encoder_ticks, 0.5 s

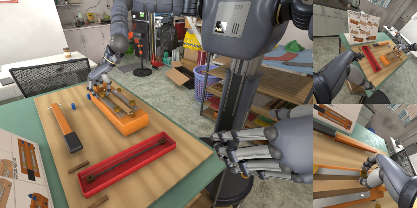R joints 98 50 -121 108 46 -66 101, 561 -273 98, -1 -1 -100, 90 -43 -1, 28, tips 15 25 124, 24 68 125, 6 68 125, -10 41 60, -22 40 55. L joints 34 50 -7 87 102 -89 20, 517 297 255, -36 -74 -57, -93 31 18, 96, tips 15 12 123, 21 -106 124, 4 -106 125, -13 -107 122, -28 -104 102. Torso joints 728. Base. Camera 766 371 441, -51 -67 -54, -78 63 -3
3159,2612,669,3277,2575,1294,3192,28,15,25,124,24,68,125,6,68,125,-10,41,60,-22,40,55,2440,2620,1969,3032,3206,1035,2278,96,15,12,123,21,-106,124,4,-106,125,-13,-107,122,-28,-104,102,728,0,0,2048

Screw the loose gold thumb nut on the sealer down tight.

3256,2690,537,3225,2781,1730,2536,28,14,25,124,24,68,125,6,68,125,-10,41,64,-21,38,59,2440,2620,1969,3032,3206,1035,2277,96,15,12,123,21,-106,124,4,-106,125,-13,-107,122,-28,-104,102,728,0,0,2048
